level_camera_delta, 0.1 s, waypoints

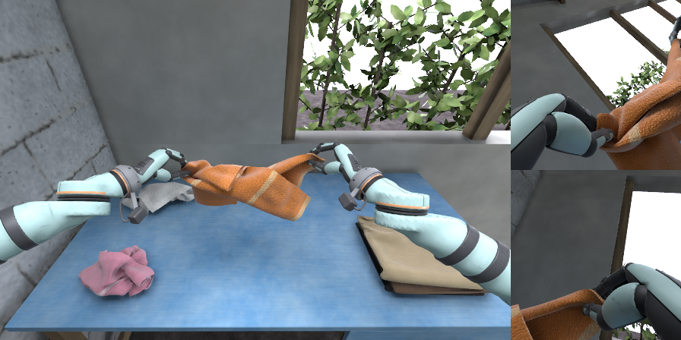R 126 289 465, -66 48 58, 12 -70 70, 0, tips 15 37 102, 18 47 105, 7 47 104. L -164 317 468, 48 66 58, -31 74 -59, 0, tips 23 -37 103, 17 -48 106, 6 -41 103. Base. Head 0 32. Camera 1489, 0 56 83, 100 0 0

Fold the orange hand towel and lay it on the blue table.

R499479498508509493500t504533478i498474485m497488493 L495520498499495499500t497466476i499531482m498508495 B500500500 E501500
